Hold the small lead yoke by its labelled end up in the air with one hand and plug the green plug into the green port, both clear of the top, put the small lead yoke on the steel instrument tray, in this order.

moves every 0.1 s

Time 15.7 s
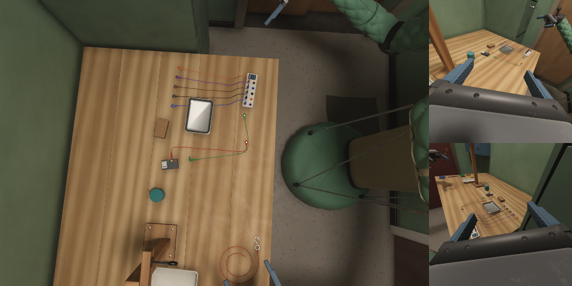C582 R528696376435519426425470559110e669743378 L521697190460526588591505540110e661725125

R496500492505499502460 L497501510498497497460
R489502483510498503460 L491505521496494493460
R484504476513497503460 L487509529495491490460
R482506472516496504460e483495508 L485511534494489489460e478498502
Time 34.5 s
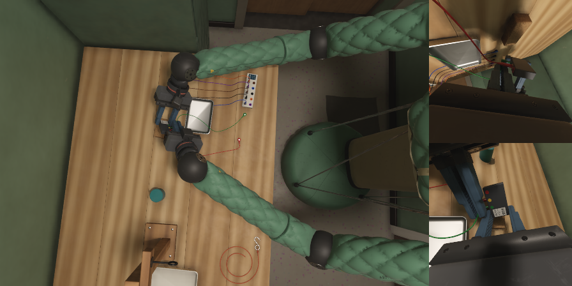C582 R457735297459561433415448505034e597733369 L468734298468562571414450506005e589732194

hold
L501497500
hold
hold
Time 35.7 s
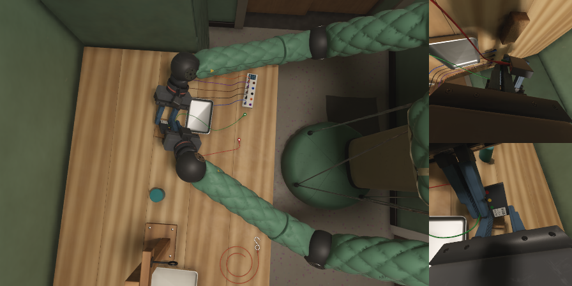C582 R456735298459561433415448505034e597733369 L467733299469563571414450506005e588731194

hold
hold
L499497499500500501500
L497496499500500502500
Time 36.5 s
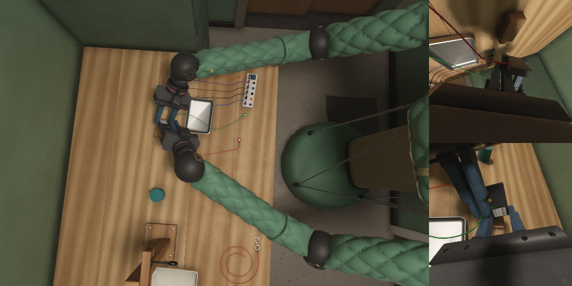C582 R456735298458561433415448506034e597733369 L466732299468562571415448507005e586731194

L495495499
L495495499500500503500
L495495499
L494494499
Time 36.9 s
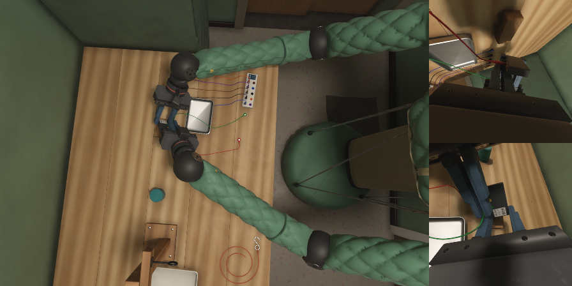C582 R456735298457561433415448507034e597733369 L465732299468562571416447508005e586730194

L494494499
hold
L498496499501499502500
L501497499501498500500
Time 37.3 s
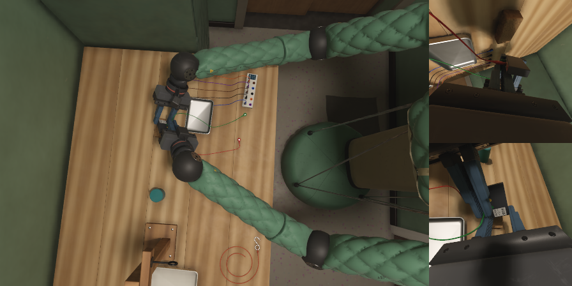C582 R455735298457561433415448507034e597733369 L465731299468563571415448508005e585730194

L503499499501498499500
L504499499501499499500
L504500499501500499500
hold
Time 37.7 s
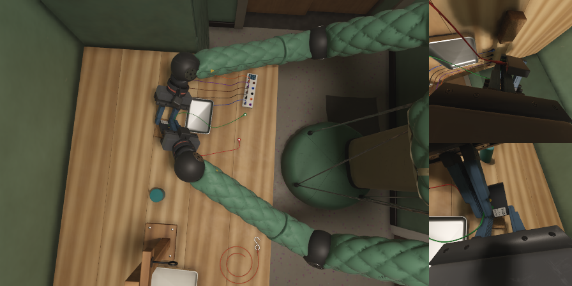C582 R457735297459561433414448505034e597733369 L466732299468562571414449506005e587731194

L503499499500500499500
L502499499
hold
R500498499500500500500
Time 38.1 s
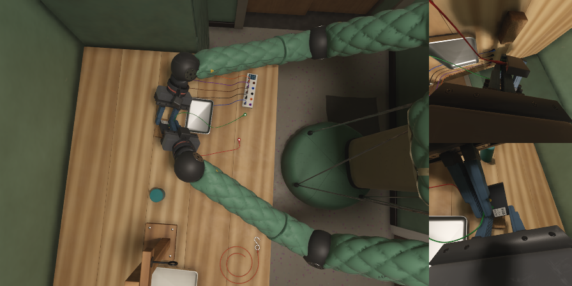C582 R457735297459561433414449505034e597733369 L466732299469563571414450506005e587731194

hold
hold
L501498499500500501500
L500497499500500501511
hold
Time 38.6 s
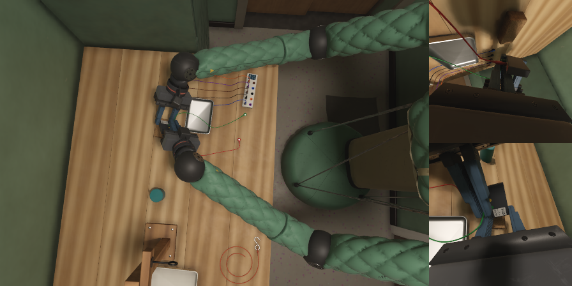C582 R457735297459561432414449505034e597733369 L466732299468563571414449506005e587731194

hold
hold
hold
L503494496
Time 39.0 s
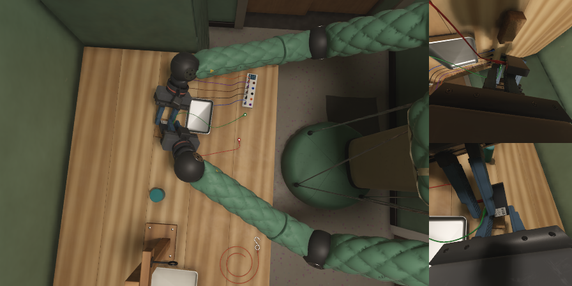C582 R457735297459561433414449505034e597733369 L466732299468563571414449506016e586731194

L506489491
L511484484
L515482479
L520482473
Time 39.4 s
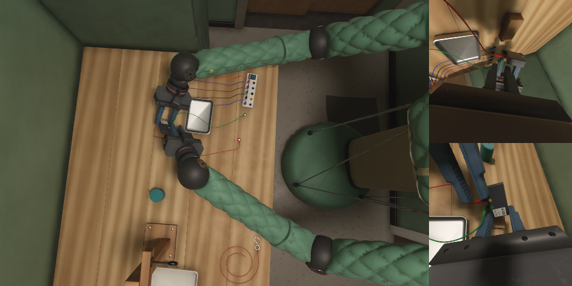C582 R457735297459561432414449505034e597733369 L470726292468563571414449506016e589731189

L522484469
R503500501502501498500 L521486469
R506501502503503495500 L518488474
R509502504505504492500 L514491480
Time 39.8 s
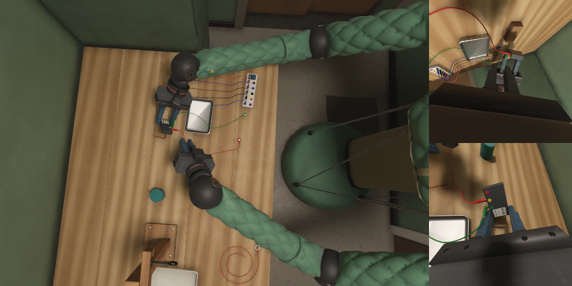C582 R458736298460564435413452506034e597733370 L478721280468563571414449506016e595733178

R512504506507505490500e493497500 L509493487
R513504508508507488500e493496500 L505496493
R515504508508508487500e492495501
R516503508509508487500e492495502
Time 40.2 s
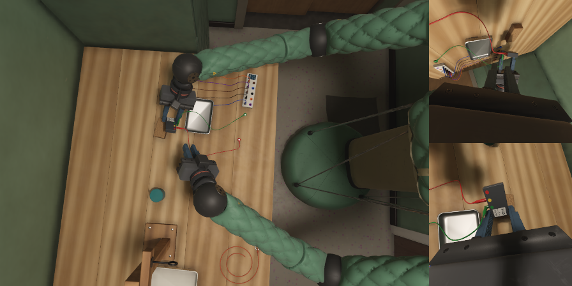C582 R463738301466577446406467510034e596732372 L480719276468563571414449506016e597733175

R517504508510508487500e492496501
R518503508510508488500e491496500 L501498499
R518502508510508488500
R518502508510509489500
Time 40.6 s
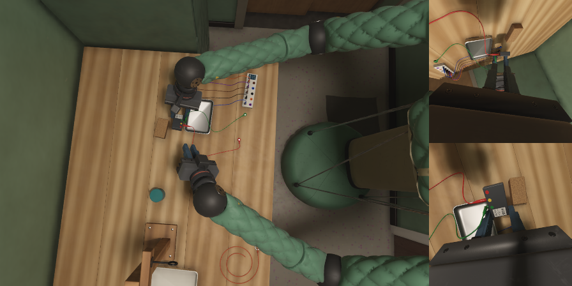C582 R470741305476589462403482519034e594730373 L480719276468563571414449506016e597733175

R517501508510509489500
R518502508510509489500e489491506 L502499499
R518502508511510490500e486486515
R518502509511510491500e485483518
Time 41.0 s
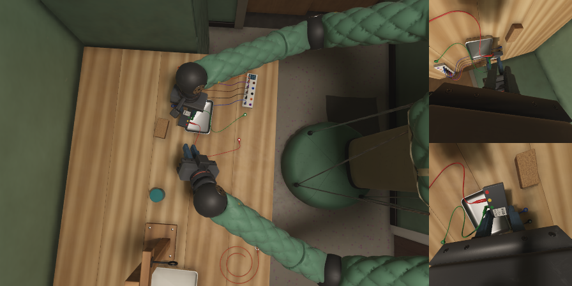C582 R478742309487597479405494531034e591727378 L480719276468563571414449506016e597733175

R517501508511510491500e484482517
R516502507510509492500e484482515
R515502506509508493500e485483514
R514503505507506495500e490487511
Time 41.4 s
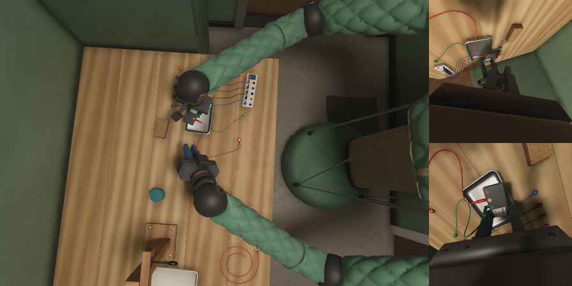C582 R485744312497600495410499543034e586720386 L480719276468563571414449506016e597733175

R512502503505503497500e494492507 L501498499
R508501501e496496503
hold
hold
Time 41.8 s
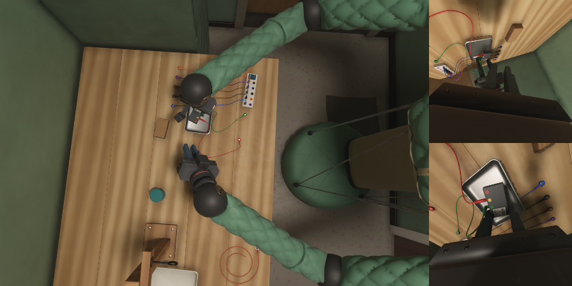C582 R488745313499600499411500546034e586717389 L480719276468563571414449506016e597733175

R501499499500501500500
hold
R501498499500500500500
hold
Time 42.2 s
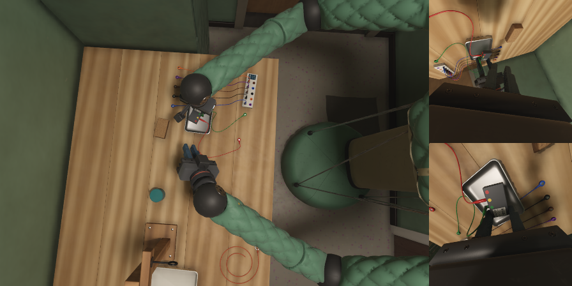C582 R487745313499600499411500546034e586718389 L480719276468563571414449506016e597733175

hold
hold
hold
R502504501e497497501
R502510502e497494506
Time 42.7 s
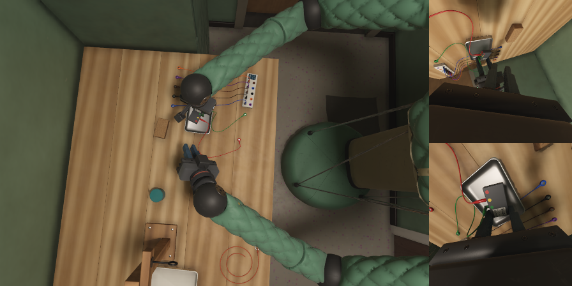C582 R488747314500600500411500546034e586717390 L480719276468563571414449506016e597733175

R501514501e495491509
R501514501e492489510
R501511500e492489508
R501506499e494492504
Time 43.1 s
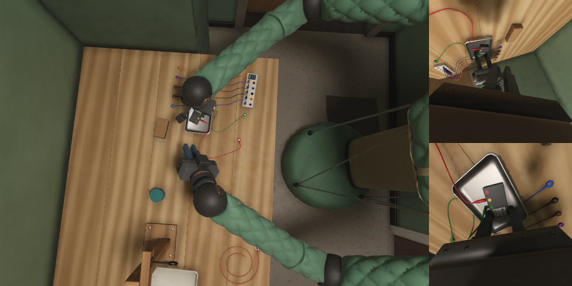C582 R488753314499600500411500546034e584713395 L480719276468563571414449506016e597733175

R501502499e495496500
R501501499499500500510
hold
hold
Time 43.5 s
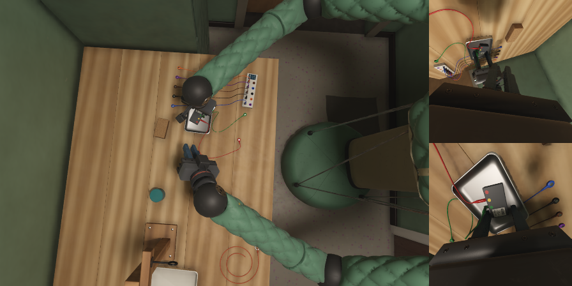C582 R488753314499600499411500546044e584712396 L480719276468563571414449506016e597733175

hold
hold
hold
R502494501
R503487502
